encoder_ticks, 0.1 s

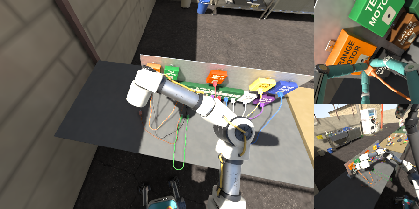R joints 144 19 -92 75 -117 90 72, 869 -68 209, 75 -27 -60, -56 21 -80, 9, tips 0 -5 197, 13 5 199, -12 5 200. Torso joints 76. Base. Camera 418 -16 737, 45 -8 -89, -18 -98 0
3688,2265,1005,2904,720,3068,2870,9,0,-5,197,13,5,199,-12,5,200,76,0,0,2048

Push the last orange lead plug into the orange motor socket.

3676,2265,1000,2895,717,3057,2866,9,0,7,193,-11,-6,189,11,-7,190,80,0,0,2048
